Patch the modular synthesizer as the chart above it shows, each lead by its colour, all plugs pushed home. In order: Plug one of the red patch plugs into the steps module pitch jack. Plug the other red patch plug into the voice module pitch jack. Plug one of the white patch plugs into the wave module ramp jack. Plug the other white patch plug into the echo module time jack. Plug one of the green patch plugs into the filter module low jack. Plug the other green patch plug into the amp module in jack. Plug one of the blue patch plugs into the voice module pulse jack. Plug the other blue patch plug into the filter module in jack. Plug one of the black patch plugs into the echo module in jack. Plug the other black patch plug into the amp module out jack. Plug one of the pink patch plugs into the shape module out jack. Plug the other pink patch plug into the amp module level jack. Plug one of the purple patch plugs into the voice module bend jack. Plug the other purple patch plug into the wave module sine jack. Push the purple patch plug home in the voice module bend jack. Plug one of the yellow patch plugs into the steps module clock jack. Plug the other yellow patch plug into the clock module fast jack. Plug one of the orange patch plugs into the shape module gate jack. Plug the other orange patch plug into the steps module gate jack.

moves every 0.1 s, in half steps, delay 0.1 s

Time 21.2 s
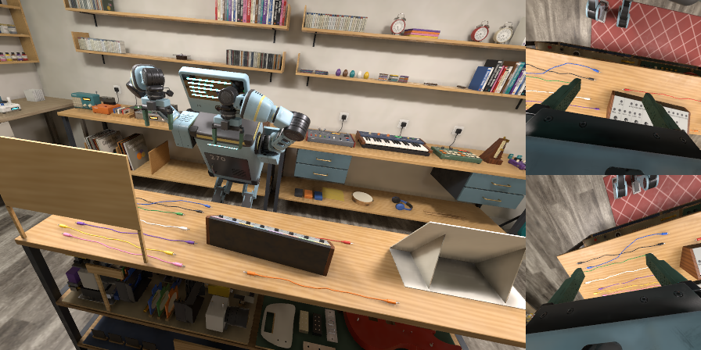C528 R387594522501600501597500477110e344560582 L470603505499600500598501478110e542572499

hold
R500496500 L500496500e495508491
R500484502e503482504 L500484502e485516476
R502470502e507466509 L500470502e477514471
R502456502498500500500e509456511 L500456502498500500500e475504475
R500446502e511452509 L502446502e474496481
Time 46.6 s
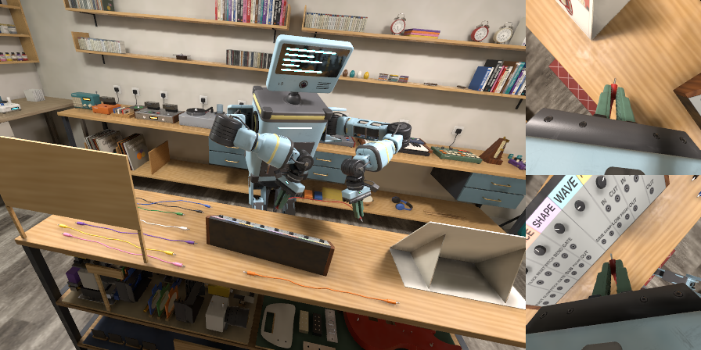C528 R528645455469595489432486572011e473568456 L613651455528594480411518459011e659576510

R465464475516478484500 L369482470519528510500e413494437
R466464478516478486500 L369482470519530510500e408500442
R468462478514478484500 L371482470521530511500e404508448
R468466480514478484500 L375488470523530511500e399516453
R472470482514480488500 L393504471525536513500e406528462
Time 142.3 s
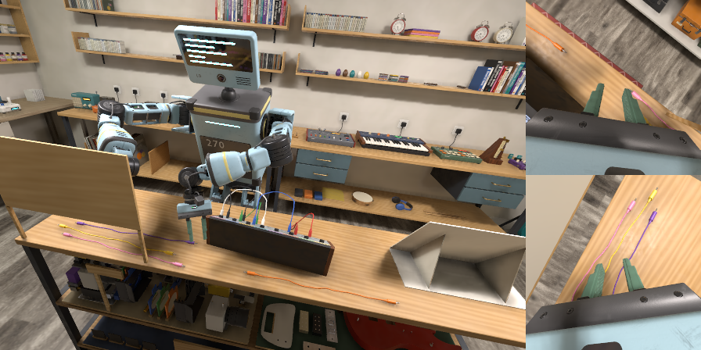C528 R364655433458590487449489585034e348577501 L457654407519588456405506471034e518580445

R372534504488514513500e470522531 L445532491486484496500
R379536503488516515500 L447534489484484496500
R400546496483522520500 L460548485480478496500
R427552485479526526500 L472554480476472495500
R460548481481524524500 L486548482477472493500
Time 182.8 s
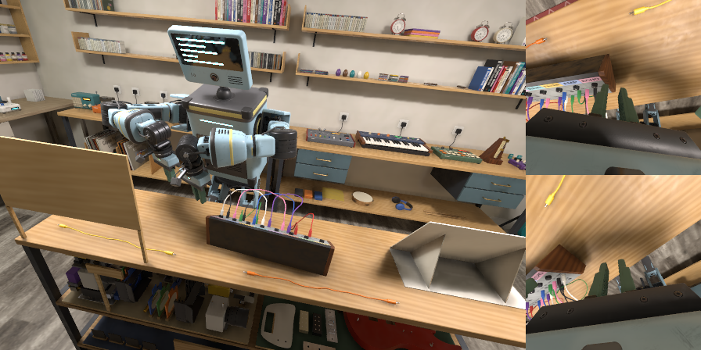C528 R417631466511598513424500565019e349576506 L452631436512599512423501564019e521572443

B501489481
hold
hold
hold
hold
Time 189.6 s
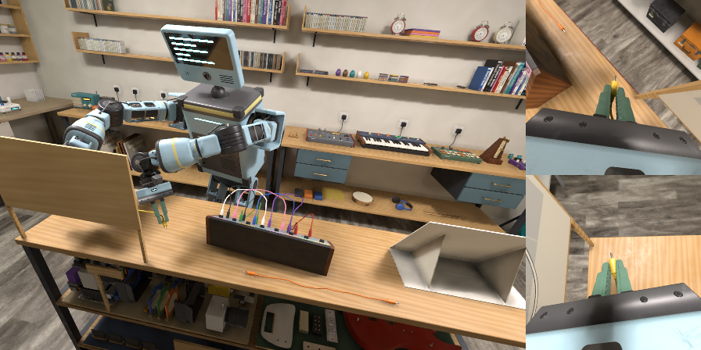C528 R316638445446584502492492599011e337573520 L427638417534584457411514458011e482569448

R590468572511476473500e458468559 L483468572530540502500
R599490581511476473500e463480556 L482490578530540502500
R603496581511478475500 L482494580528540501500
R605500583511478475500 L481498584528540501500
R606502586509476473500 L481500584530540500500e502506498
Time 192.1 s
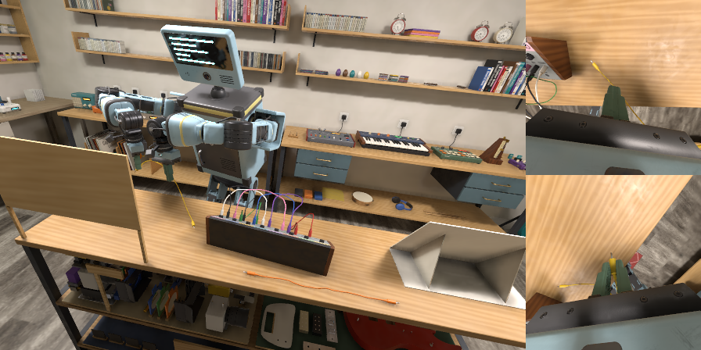C528 R373631490495600506442492581011e323570543 L417628464509599491410512541000e485567447

L530538490465464504500
L542566487463464505500
L550588486463464505500
L554596487465462506500e482532500
L556600489465462506500e473542503
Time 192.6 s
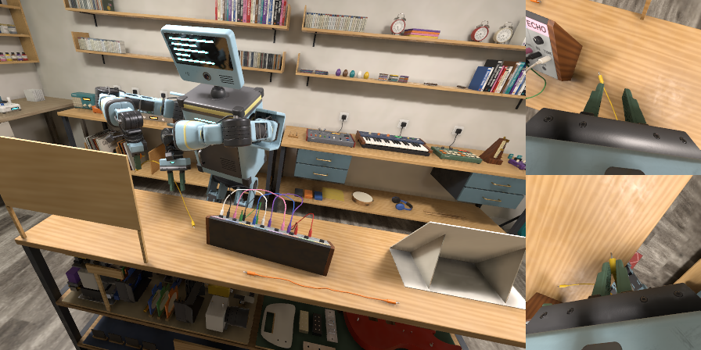C528 R373631490495600506442492581011e323570543 L428644460513591460401515500034e483570447

L554598489465464506500
L543592491465464506500
L527580493465464506500
L513560496471470504500
L504540499479478503500
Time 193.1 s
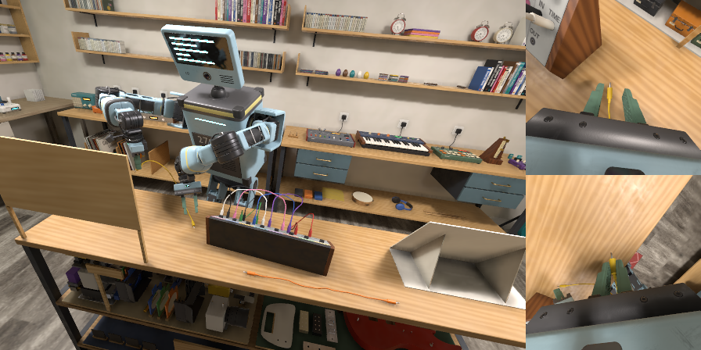C528 R373631490495600506442492581011e323570543 L439667458525576440406505467034e474583450

L502522500490488501500
hold
L500500500500500500500
hold
hold
L502512498500500500484
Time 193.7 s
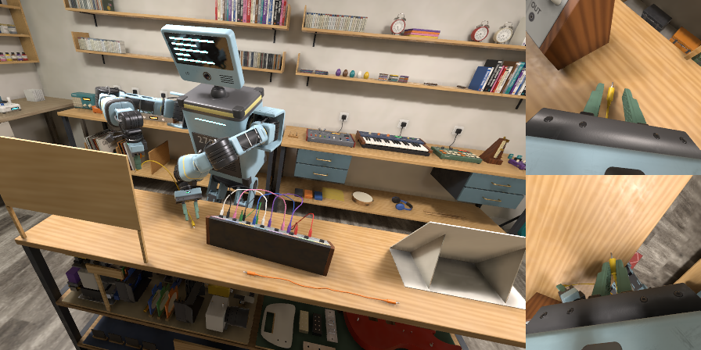C528 R373631490495600506442492581011e323570543 L439672458530571436410500457034e470589452

L504524499
L504528500
L502524500
L500514500
hold
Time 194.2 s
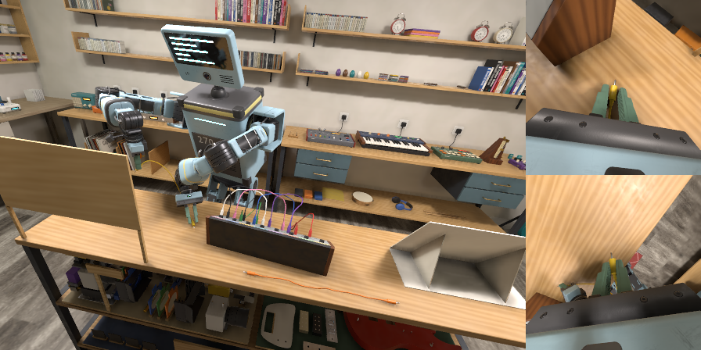C528 R373631490495600506442492581011e323570543 L440678457531571436410500457018e470593453

hold
L500500500500500500482
hold
hold
hold
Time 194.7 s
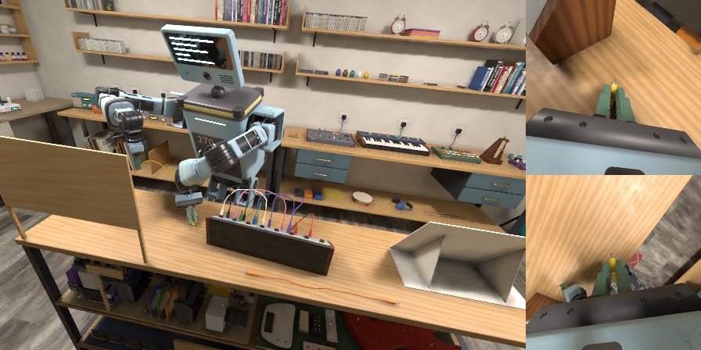C528 R373631490495600506442492581011e323570543 L440678457531571436410500457011e470593453

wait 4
L500466500504506500500
R500500500500498498500 L498428502510512499500e520434484
R502498500500496496500 L498396502516518498500
L498380502519520496500
R500500500502498496500 L498372502521522495500
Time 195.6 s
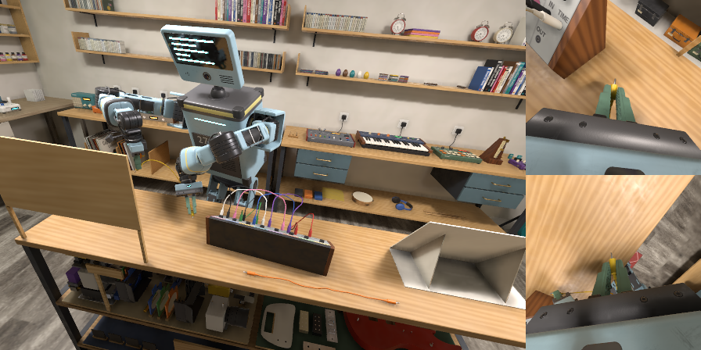C528 R373631490496600506440493580011e323570543 L439658458523577441405505469011e477576449

R502502500502496496500 L494376503523524495500
R502500502503496494500 L481394506527530495500
R502498502501494494500 L469418508533536494500
R502500500501494494500 L459448509535540492500e529478497
R502500500503494494500 L450474510537540495500e510498497
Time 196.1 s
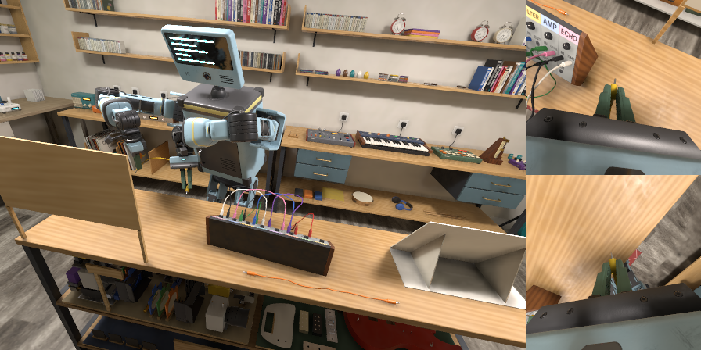C528 R374631490501600508436494577011e322571544 L433632460513590458401515501011e490561447

R502500502503494494500 L448490512537540495500
R502500502503494494500 L448496512537540495500
R504498502503494494500 L448496512535540496500
R504500502503494494500 L452498512535540496500
R502500502503496494500 L465498510529532496500
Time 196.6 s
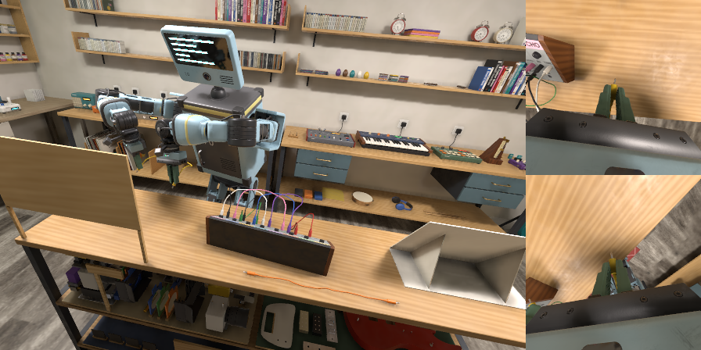C528 R375631491505599511432496573011e322572544 L421630462507599484409513538011e489566446

R502500502501498494500 L477498507523526497500
R502500500500496496500 L489498507523526497500
R502500500502496496500 L499500508525528497500e498516498
R502500500502496496500 L501500506525526497500
R500500500500496496500 L501500504521522497500
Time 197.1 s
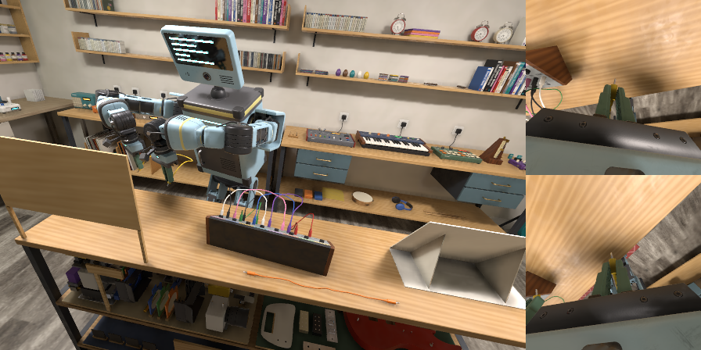C528 R375631491510599513430498571011e322573545 L416630465510599506423504563011e486572446

R500500500 L502500502512514498500
hold
L500500500
hold
hold
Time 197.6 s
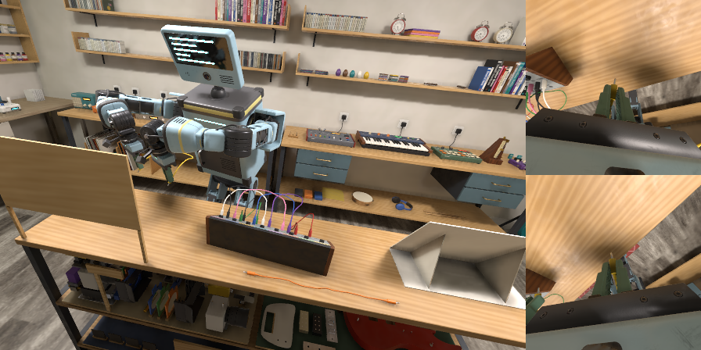C528 R375631491511599513428499570011e321574545 L417630465512598513428500570011e485574446

hold
B500501501
B500504502
B500507504
B499510507
B499513509
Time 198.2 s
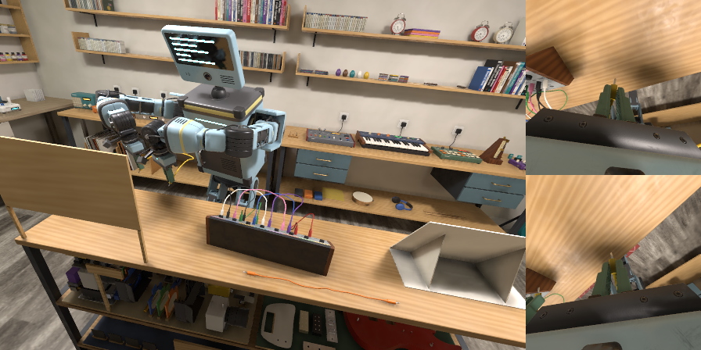C528 R377631490511599513428499569011e323574543 L418630464512598513428500569011e487574445

B499516510
B499519512
B499521514
B499524515
B499526516
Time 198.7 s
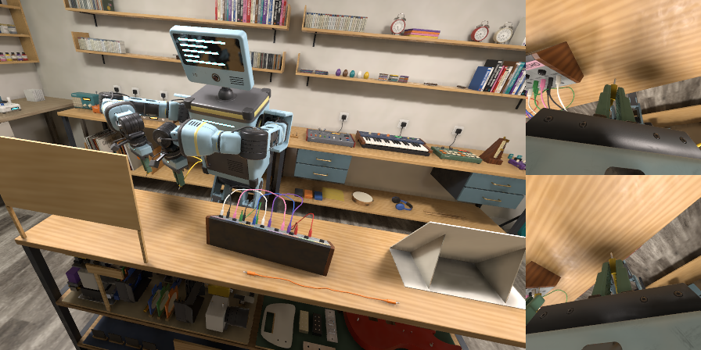C528 R388631483510599513425499566011e332574535 L431630459511598513425500566011e501574443

B499528518
B498530519
R500500500 B498532521
B498534522
B498535523
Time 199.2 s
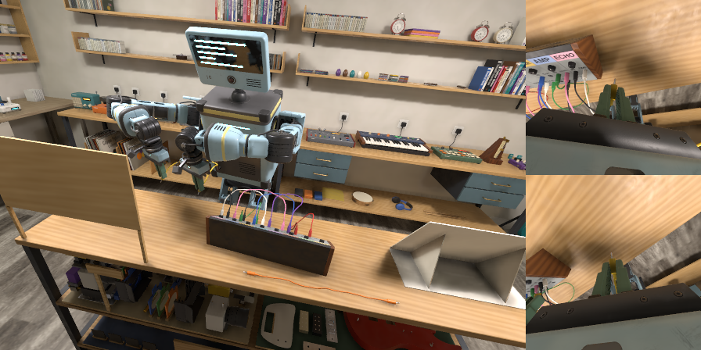C528 R409631473509599514421499561011e349574520 L453630452510598514420500561011e523574441

B498536523
B498538524
B498539524
B497539525
B497539525
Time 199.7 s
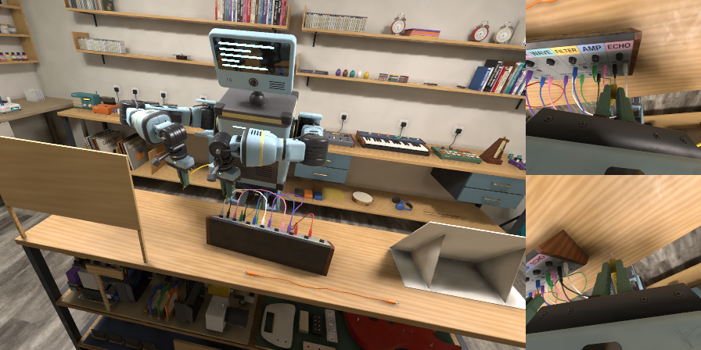C528 R438631461508599515415499553011e377574501 L484630445509598515415500552011e559574441

B497539525
B498539525
B498539526
B498539525
B498538524
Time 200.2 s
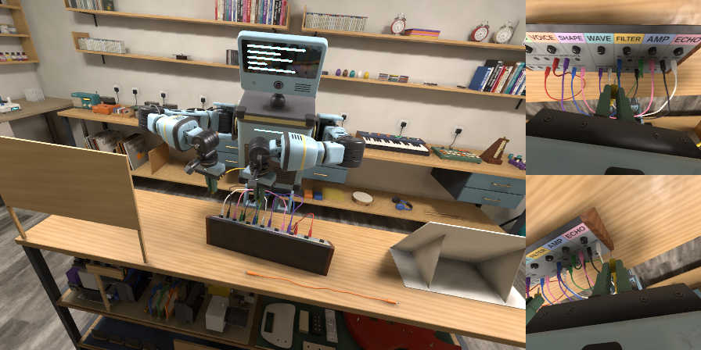C528 R465631453506599516411499545011e398574488 L512630441507598516411500545011e584574443

B498536523
B497535523
B498533522
B498532521
B498530519
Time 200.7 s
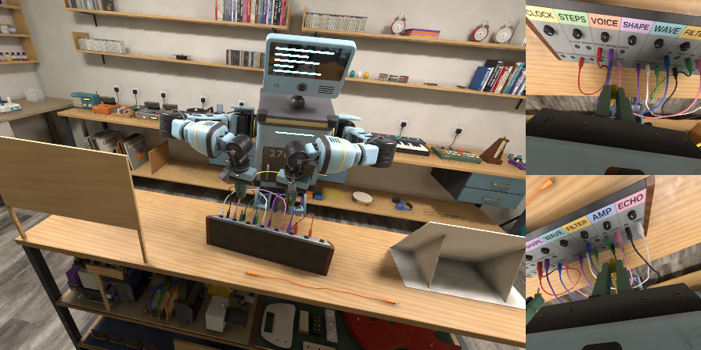C528 R495631447505599516407498536011e427574475 L544630440506598516407500536011e617574449

B498528518
B499526516
B499524515
B499521514
B499518512
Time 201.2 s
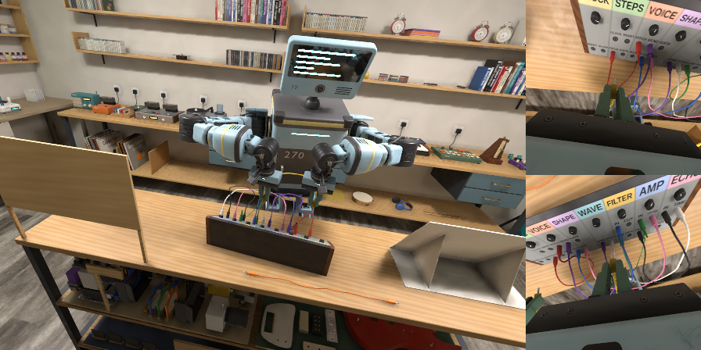C528 R514631445504599516405499531011e442574469 L563630440505598517405500530011e633574453

B499516510
B500513508
B500510506
B500507504
B500504503
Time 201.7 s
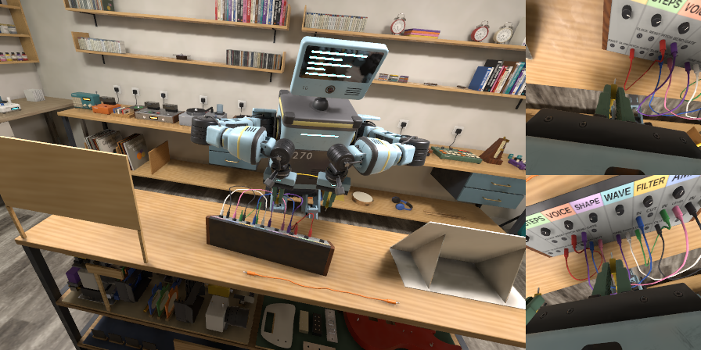C528 R526631444503599516404498527011e453574466 L575630441504598517404500527011e644574456

hold
hold
R504500500 L504536497
R512500501500498500500 L509574493500498500500
R516502500 L513596492
